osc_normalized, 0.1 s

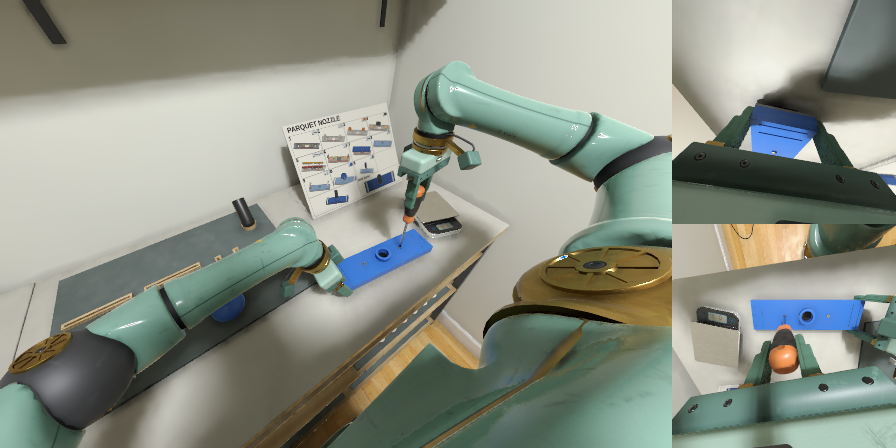R 369 -432 209, -2 -1 -100, -8 100 -1, 31. L 399 -241 28, -7 -43 -90, 99 -15 0, 79. Base. Head -37 44. Camera 154 -49 521, 57 -43 -70, -60 -80 0

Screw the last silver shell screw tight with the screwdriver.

[-0.001, 0.004, 0.000, 0.001, -0.003, -0.330, 0.60, 0.000, 0.000, 0.000, 0.000, 0.000, 0.000, -0.26, 0.000, 0.000, 0.000, 0.000, 0.000]
